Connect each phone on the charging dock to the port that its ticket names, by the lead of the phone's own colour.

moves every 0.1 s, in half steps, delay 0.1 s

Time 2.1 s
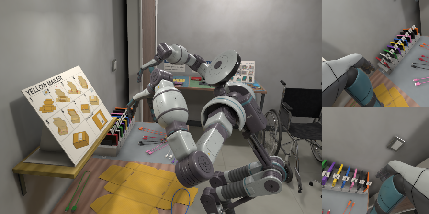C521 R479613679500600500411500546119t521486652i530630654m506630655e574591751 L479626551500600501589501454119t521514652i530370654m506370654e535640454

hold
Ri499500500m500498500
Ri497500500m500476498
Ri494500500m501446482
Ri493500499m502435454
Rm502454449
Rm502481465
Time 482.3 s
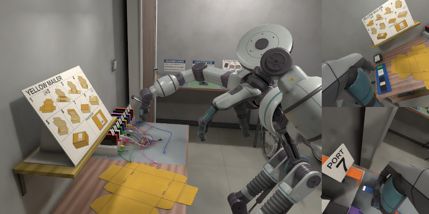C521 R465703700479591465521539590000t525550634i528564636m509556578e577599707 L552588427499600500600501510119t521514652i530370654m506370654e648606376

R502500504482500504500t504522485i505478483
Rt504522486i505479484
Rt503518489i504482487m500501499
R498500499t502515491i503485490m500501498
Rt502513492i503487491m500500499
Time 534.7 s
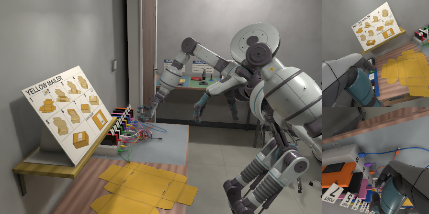C521 R462676681420493440511596474006t524539633i526577636m509554593e558553718 L553588461499600500600500510119t521514652i530370654m506370654e648607410

R544486483514528478500
R545488482513528477500
R545490482511526476500
R543490480511524476500
R543490480513526474500e469416407
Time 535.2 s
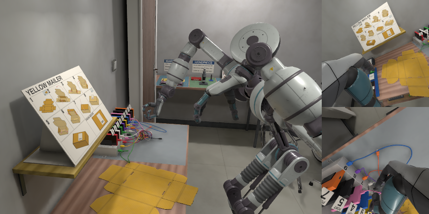C521 R471673679410514460523595481006t524539633i526577636m509554593e570539719 L553588461499600500600501510119t521514652i530370654m506370654e648607410

R542490479514526475500e452408376
R534492483512522481500e463434398
R524494488508516486500e482462438
R518496496506514489500e498478473
R517496498506512489500e506484489
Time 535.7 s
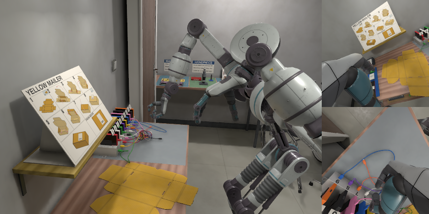C521 R482672675408536483539591485006t524539633i526577636m509554593e563522697 L553588460500600501600500510119t521514652i530370654m506370654e648607410

R519498495506512489500e510490497
R515496491505510491500e508492499
R513496490505510491500e506494499
R513496493503510492500e506494499
R513498493503510492500e504496501
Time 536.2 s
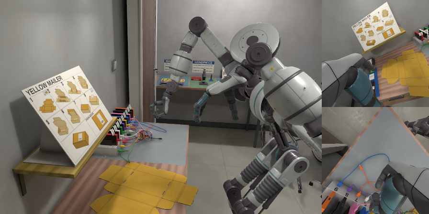C521 R486671674411544494545588485006t524539633i526577636m509554593e565519696 L553588461499600500600501510119t521514652i530370654m506370654e648607410

R513498493503508492500e506498502
R515500491503510490500e504498501
R515502487501512488500e500500500
R515502481501514486500e496502499
R513506480501516486500e492504497
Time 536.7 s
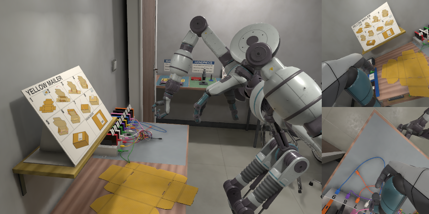C521 R490671672414551503550585483006t524539633i526577636m509554593e566519696 L553587461499600500600501510119t521514652i530370654m506370654e648607410

R515510474499520482500e486506489
R518512464497524478500e477508484
R519512456497526475500e475516493
R519516454497526472500e476534514
R519516456497528472500e478548531
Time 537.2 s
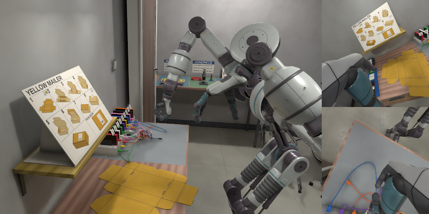C521 R495674665426565518560575472006t524539633i526577636m509554593e562521694 L553587461499600500600501510119t521514652i530370654m506370654e648606410

R519516456495528474500e477556536
R516516460495528474500e474560536
R515518461493528474500e474566536
R504518465488528476500e480572542
R498524470486526476500e485582549
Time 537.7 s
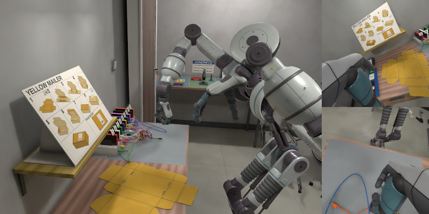C521 R501678654450581531567558454006t524539633i526577636m509554593e556534702 L553587461499600500600501510119t521514652i530370654m506370654e648607410

R493526477483526479500e489586550
R489526481482526481500e491578541
R486526482481528482500e489564527
R488528480480528480500e485556516
R488528480480526480500e486554515
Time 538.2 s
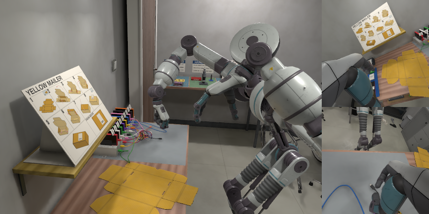C521 R501684648472592528563539433006t524539633i526577636m509554593e552554712 L553587461499600500600501510119t521514652i530370654m506370654e648607410

R486526479481526482500
R486528482481526482500
R488528483481528482500
R490528484482526481500
R489526481484524482500
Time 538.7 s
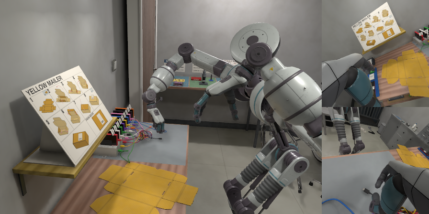C521 R499692642495599516549516415006t524539633i526577636m509554593e548568715 L553588461499600500600501510119t521514652i530370654m506370654e648607410

R491520485485520486500
R495516491489514491500e503536512
R498508496e506528512
Re507524513
hold
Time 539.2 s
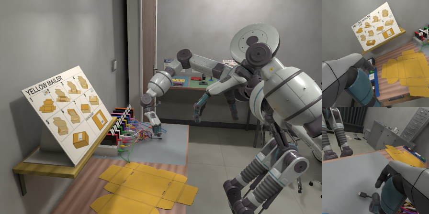C521 R497698638510599504534500406006t524539633i526577636m509554593e547578717 L553588461499600500600501510119t521514652i530370654m506370654e648607410

R498498499
hold
hold
hold
hold
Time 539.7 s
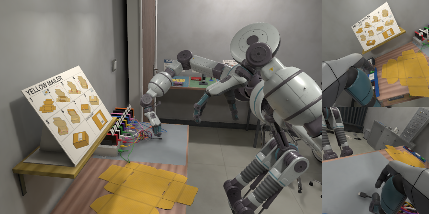C521 R497698638510599504535500406006t524539633i526577636m509554593e548580718 L553588461499600500600501510119t521514652i530370654m506370654e648607410

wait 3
R502504501500498500500
R503512502500494500500
R508526503500488500500
R509536505498484499500
R509536505500486500500
